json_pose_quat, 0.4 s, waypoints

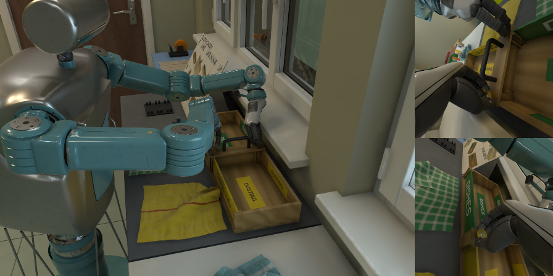R 462 158 97, 0 1 -100, 36 93 1, 17, tips 12 30 124, 22 61 125, 4 64 125. L 626 194 99, 30 -13 -95, 38 93 -1, 17, tips 17 -31 124, 22 -63 125, 4 -62 124. Base. Camera 447 -845 735, 0 86 -51, 100 -2 -2
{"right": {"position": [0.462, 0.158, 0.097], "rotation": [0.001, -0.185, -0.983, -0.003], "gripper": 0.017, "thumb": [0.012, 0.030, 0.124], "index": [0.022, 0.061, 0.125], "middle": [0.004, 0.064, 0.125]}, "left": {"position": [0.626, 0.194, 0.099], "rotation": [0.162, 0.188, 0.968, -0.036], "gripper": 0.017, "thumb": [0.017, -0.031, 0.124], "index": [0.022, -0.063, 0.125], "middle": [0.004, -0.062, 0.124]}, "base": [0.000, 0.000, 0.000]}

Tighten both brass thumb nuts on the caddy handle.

{"right": {"position": [0.464, 0.156, 0.097], "rotation": [-0.001, -0.166, -0.986, 0.002], "gripper": 0.021, "thumb": [0.011, 0.028, 0.124], "index": [0.022, 0.064, 0.125], "middle": [0.003, 0.067, 0.125]}, "left": {"position": [0.626, 0.193, 0.099], "rotation": [0.164, 0.163, 0.972, -0.029], "gripper": 0.021, "thumb": [0.017, -0.028, 0.124], "index": [0.022, -0.064, 0.125], "middle": [0.004, -0.063, 0.124]}}
